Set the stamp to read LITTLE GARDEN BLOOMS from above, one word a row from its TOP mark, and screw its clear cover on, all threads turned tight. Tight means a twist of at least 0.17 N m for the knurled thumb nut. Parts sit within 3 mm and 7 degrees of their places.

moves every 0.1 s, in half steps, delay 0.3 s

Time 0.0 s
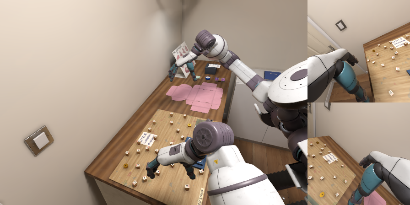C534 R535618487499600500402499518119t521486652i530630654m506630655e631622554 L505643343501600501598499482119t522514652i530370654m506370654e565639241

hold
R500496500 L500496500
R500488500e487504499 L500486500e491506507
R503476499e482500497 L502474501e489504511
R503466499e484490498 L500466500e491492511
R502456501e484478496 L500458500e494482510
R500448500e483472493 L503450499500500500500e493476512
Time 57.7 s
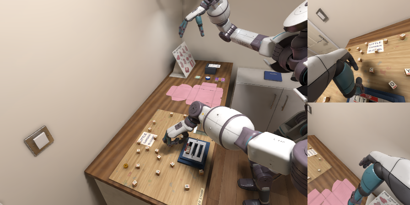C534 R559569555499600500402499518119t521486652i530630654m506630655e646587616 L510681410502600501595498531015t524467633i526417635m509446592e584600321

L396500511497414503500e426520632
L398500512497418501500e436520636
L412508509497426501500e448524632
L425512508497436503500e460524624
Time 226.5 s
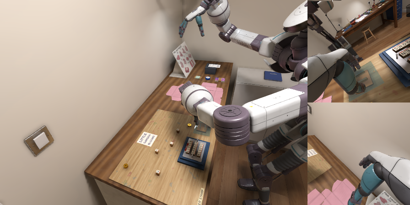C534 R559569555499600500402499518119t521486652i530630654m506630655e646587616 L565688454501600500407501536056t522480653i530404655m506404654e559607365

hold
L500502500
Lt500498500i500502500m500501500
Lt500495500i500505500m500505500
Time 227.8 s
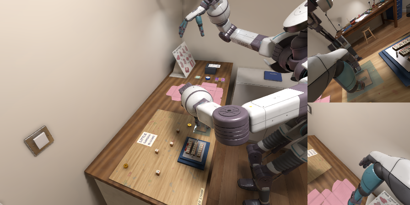C534 R559569555499600500402499518119t521486652i530630654m506630655e646587616 L565688454501600500407501536038t522472653i530414655m506414654e559607365

Li500502500m499504501
Lt500496499i500504499m499500500
Lt501487498i500506498m500501499
Lt501481496i500510497m500502498
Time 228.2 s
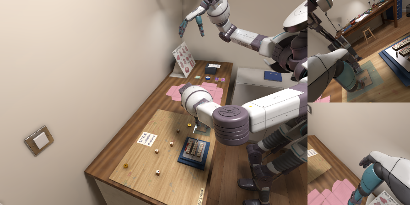C534 R559569555499600500402499518119t521486652i530630654m506630655e646587616 L565688454501600500407501536034t521473653i530419655m506418655e559607365

Lt501482496i500511497m501504498
L500500500t501482496i500512497m500505498
L501486498
L499466497502498501500t502483496
L496444494502488501500e505470478
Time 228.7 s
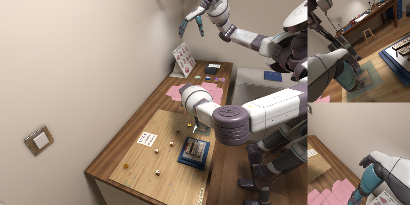C534 R559569555499600500402499518119t521486652i530630654m506630655e646587616 L565689454501600500407501536031t521469653i530419655m506417654e559607365

L495436487500474500500e510466465
L487448473500450500500e522476436
L481470462501428498500e537492409
L478488454501418498500e546498398
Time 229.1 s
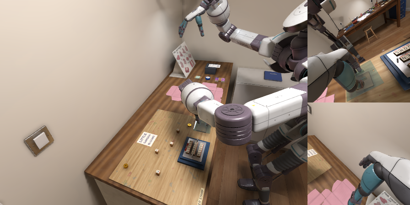C534 R559569555499600500402499518119t521486652i530630654m506630655e646587616 L564678453500600500404500527031t521469653i530419655m506417654e560602360

L476494453502416501500e555498397
L480502455502416501500e561502398
L477498456502416501500e567496400
L479502457502416501500e571498406
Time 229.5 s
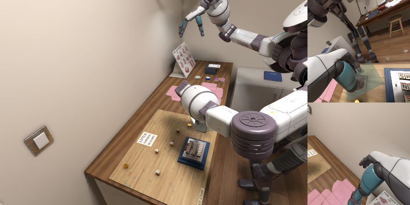C534 R559569554499600500402499518119t521486652i530630654m506630655e646587616 L560674444500600500405500470031t521469653i530419655m506417654e570601340

L477500456502416501500e577496408
L478500454502416501500e578490415
L480502455502416501500e580490420
L477500456502416501500e579490429
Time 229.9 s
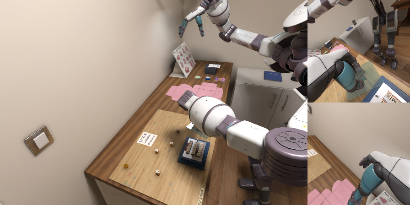C534 R559569555499600500402499518119t521486652i530630654m506630655e646587616 L555673435500600499441499419031t521469653i530419655m506417654e584599320

L479502457502416501500e575490438
L478502459501420503500e570490446
L479498461501426503500e557490461
L480498464501428503500
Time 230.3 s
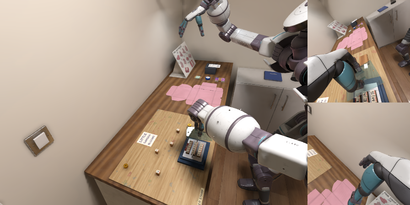C534 R559569555499600500402499518119t521486652i530630654m506630655e646587616 L550674425501600499500499400031t521469653i530419655m506417654e601597305

L480502464501428503500
L479500466501428503500e540526477
L480500464501426503500e534532481
L481502462499428502500
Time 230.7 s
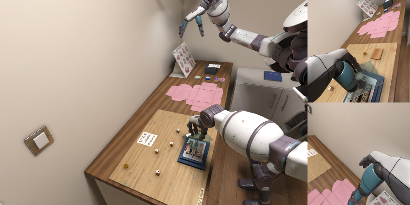C534 R559569555499600500402499518119t521486652i530630654m506630655e646587616 L546674417502600500553499415031t521469653i530419655m506417654e612596298

L484502472499444502500
L488506482499462502500
L493506491499480502500
hold
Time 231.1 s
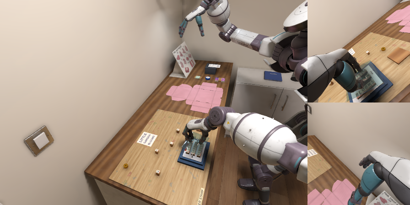C534 R559569554499600500402499518119t521486652i530630654m506630655e646587616 L542674409502600501587499451031t521469653i530419655m506417654e616601295

hold
hold
L502502501
L503504499499498502500
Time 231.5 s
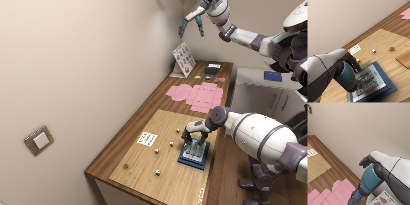C534 R559569555499600500402499518119t521486652i530630654m506630655e646587616 L541675408501600501591500459031t521469653i530419655m506417654e616601295

L501508498
L501508498
L500510500
L500510500
L500512500
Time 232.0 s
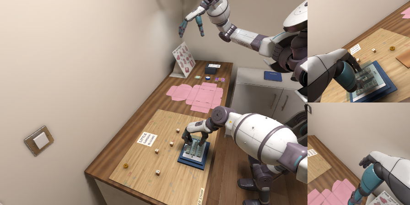C534 R559569555499600500402499518119t521486652i530630654m506630655e646587616 L541676408500600501591500459031t521469653i530419655m506417654e616602295

L500512500
L500510500
L500508500
L500506500
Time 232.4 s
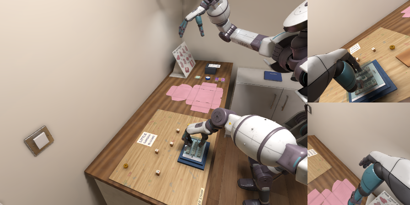C534 R559569555499600500402499518119t521486652i530630654m506630655e646587616 L541679408500600501591500459031t521469653i530419655m506417654e616603296

hold
hold
Lt502488498i499509498m501504499
Lt501497500i500503500m500501500
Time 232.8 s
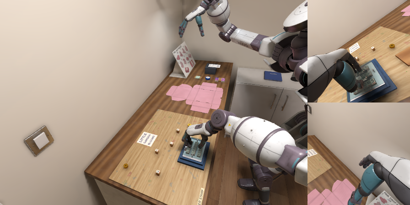C534 R559569555499600500402499518119t521486652i530630654m506630655e646587616 L541680408500600501591500459031t521469653i530419655m506417654e616603296

Lt500501500i500499500m500499500
hold
Lt500500499i500499500m500499500
Lt500501500i500499500m500499500
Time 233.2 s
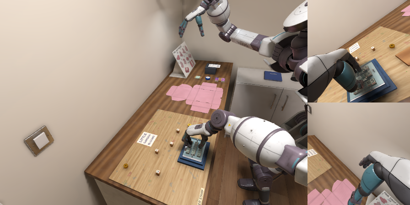C534 R559569555499600500402499518119t521486652i530630654m506630655e646587616 L541680408500600501591500459034t521471653i530417655m506417654e616603296

Lt500503500i500497500m500496500
Lt500506500i500491499m500494500
Lt500504500i500492499
Lt500501500i500495500
Li500499500m500498500
Lm500499500
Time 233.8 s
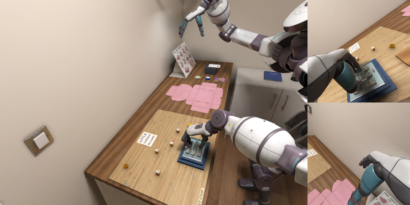C534 R559569555499600500402499518119t521486652i530630654m506630655e646587616 L541680408500600501591500459043t521475653i530412655m506412654e616603296

L500496500
L500482500
L500468500
L500462500
L502466501
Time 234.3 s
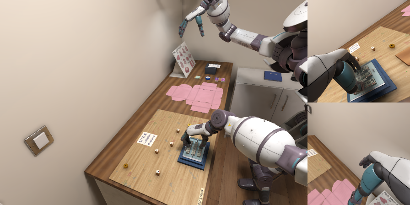C534 R559569555499600500402499518119t521486652i530630654m506630655e646587616 L541679408500600501591500459046t521475653i530409654m506409654e616603296

L500480500
L500494500501500498500
hold
hold
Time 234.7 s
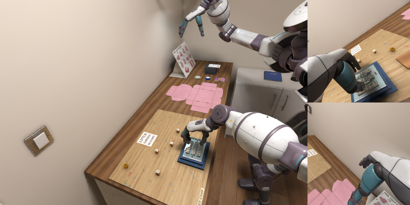C534 R559569555499600500402499518119t521486652i530630654m506630655e646587616 L542672408500600501591500459046t521475653i530409654m506409654e617601295

hold
Lt500505501i499493502m500506497
Lt500517502i497484502m501524482
Lt500528501i494471500m502532462
Lt501529499i493472498m502528447
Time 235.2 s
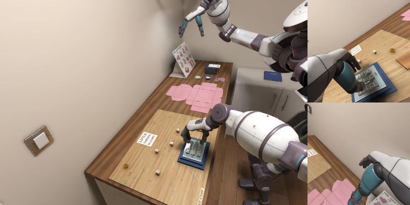C534 R559569555499600500402499518119t521486652i530630654m506630655e646587616 L541672408501600501591500459046t521475653i530409654m506409654e617601295

Lt501522497m502514462
Lt500513497i497489497
Lm500501493
Lm500500494
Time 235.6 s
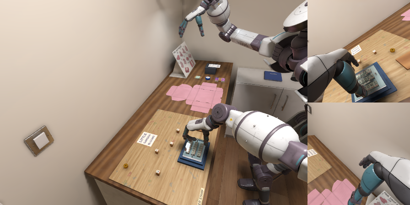C534 R559569555499600500402499518119t521486652i530630654m506630655e646587616 L541672408501600501591500459074t522505654i523377655m508444607e617601295

hold
L500498500t500498501i500502501
L500490500t500495502i500505502
L501480503t500492501i500509502
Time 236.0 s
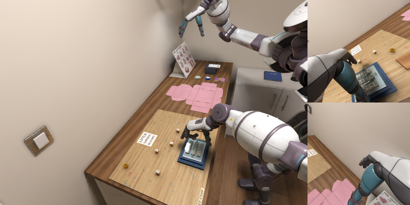C534 R559569555499600500402499518119t521486652i530630654m506630655e646587616 L542672408501600501591500459085t521514652i522370653m508446594e617601295

L501478513500504500500t500490501i500510501
L502480527500508500500t500489500i500510500e481490509
L502484542500514500500t500489500i500510500
L504488558500520500500t500489500i500510500
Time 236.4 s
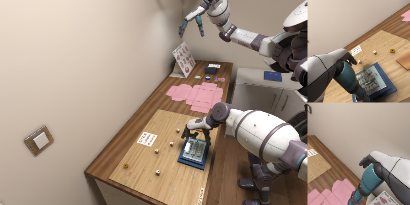C534 R559569555499600500402499518119t521486652i530630654m506630655e646587616 L542669408501600501591500459075t522507653i522378655m508446593e616600295

L504494569500522500500t500490500i500511499
L506498576500524500500t500490496i500511493
L508500577500526500500t501490489i501511487e442498541
L506502576500526500500t502490485i502509484
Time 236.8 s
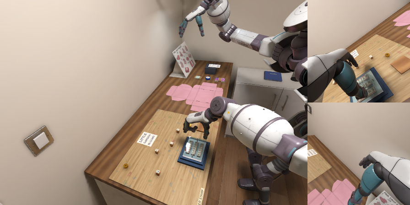C534 R559569555499600500402499518119t521486652i530630654m506630655e646587616 L542666419501600501586500448055t522494653i522391655m508446593e608600300

L506500576500526500500t502492486i503509487
L506502576500526500500t501494489i502509493
L506512570502524501500t501493494i501504497
L505524561503520499500t500495497i500503499
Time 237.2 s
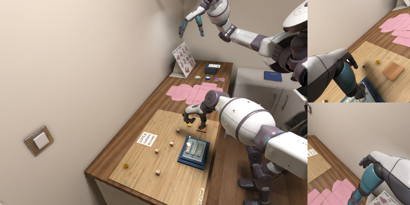C534 R559569555499600500402499518119t521486652i530630654m506630655e646587616 L543666435501600500574500433034t523480641i524406640m508446593e595600310

L505532552501518498500t500497499e464512539
L503536545500516500500e469510535
L503540536502512501500t500498500e477516530
L502544527502508501500t500499500i500501500
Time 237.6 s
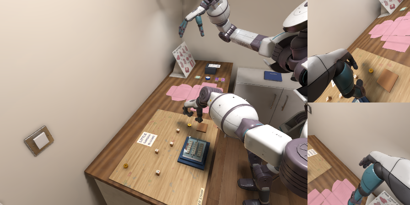C534 R559569555499600500402499518119t521486652i530630654m506630655e646587616 L545670450501600501562500421024t524473633i525412635m508446593e585603319

L501544520502506501500t500497499i500504499m500500498
L502548512500504500500t500501500i500500501m500499500
L501542507t500499500i500499500m500500501
L500536504500502500500
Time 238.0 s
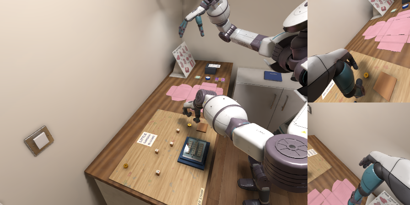C534 R559569555499600500402499518119t521486652i530630654m506630655e646587616 L545678457501600501555500416021t524471633i525413635m508446593e581607325

L501530503
L500524500
L500512500
hold
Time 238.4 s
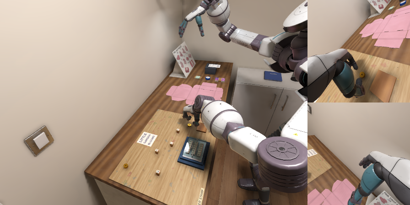C534 R559569555499600500402499518119t521486652i530630654m506630655e646587616 L545687459501600500553500415020t524470633i525413635m508446593e580612327

hold
L499502502
L496514516e489504515
L492526525e483510525
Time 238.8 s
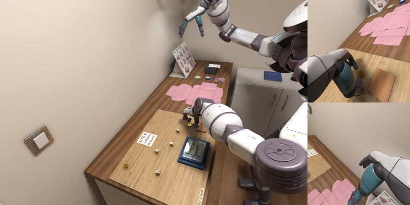C534 R559569555499600500402499518119t521486652i530630654m506630655e646587616 L545690459501600501553500415020t524470633i525413635m508446593e580613327

L494526519e488514519
L497520507e495510507
L500508500
L501500498
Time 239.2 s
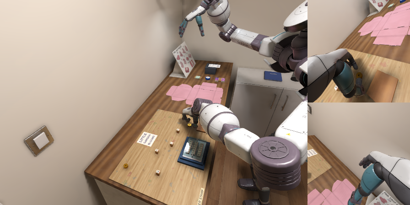C534 R559569555499600500402499518119t521486652i530630654m506630655e646587616 L544694462502600500553500415020t524470633i525413635m508446593e578615331

hold
hold
Lt500499500i500501500
Lt500495500i500504500
